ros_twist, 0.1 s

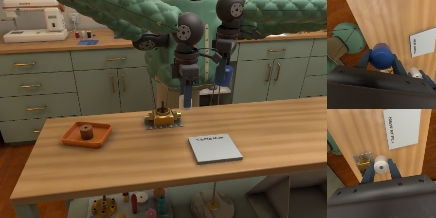R 666 -238 124, 1 0 -100, 99 -10 1, 37. L 581 -74 162, 0 0 -100, 79 -61 0, 56. Base. Camera 1342 -480 478, -85 22 -47, 25 97 -1

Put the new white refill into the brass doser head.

right_twist: {linear: {x: -0.213, y: -0.108, z: 0.014}, angular: {x: 0.00, y: 0.00, z: 0.00}}
right_gripper: {position: 0.027}
left_twist: {linear: {x: -0.001, y: 0.003, z: 0.001}, angular: {x: 0.00, y: 0.00, z: 0.00}}
left_gripper: {position: 0.044}
cmd_vel: {linear: {x: 0.000, y: 0.000}, angular: {z: 0.00}}
